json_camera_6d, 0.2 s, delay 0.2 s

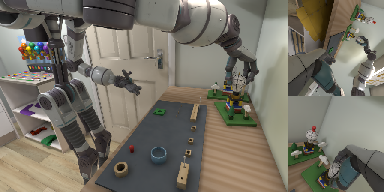R 431 -71 683, 8 91 40, 99 -13 10, 52, tips 22 20 153, 34 92 155, 9 93 154. L -77 -94 907, 6 -27 -96, -64 -75 17, 119, tips 21 14 152, 30 -130 154, 6 -130 154. Base. Camera 415, -7 -91 -40
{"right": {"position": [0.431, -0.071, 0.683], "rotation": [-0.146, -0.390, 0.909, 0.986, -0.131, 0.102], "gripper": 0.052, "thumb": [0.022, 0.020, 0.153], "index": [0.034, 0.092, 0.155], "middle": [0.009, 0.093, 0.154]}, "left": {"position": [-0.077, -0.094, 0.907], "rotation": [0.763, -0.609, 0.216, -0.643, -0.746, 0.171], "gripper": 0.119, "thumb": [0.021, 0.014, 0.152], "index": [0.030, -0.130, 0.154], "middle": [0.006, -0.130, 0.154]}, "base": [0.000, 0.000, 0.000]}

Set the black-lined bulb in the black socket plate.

{"right": {"position": [0.432, -0.070, 0.684], "rotation": [0.507, -0.390, 0.769, 0.857, 0.134, -0.497], "gripper": 0.037, "thumb": [0.023, 0.032, 0.152], "index": [0.033, 0.086, 0.154], "middle": [0.009, 0.086, 0.154]}, "left": {"position": [-0.077, -0.094, 0.907], "rotation": [0.764, -0.608, 0.216, -0.643, -0.746, 0.171], "gripper": 0.119, "thumb": [0.022, 0.014, 0.152], "index": [0.030, -0.130, 0.154], "middle": [0.006, -0.130, 0.154]}, "base": [0.000, 0.000, 0.000]}
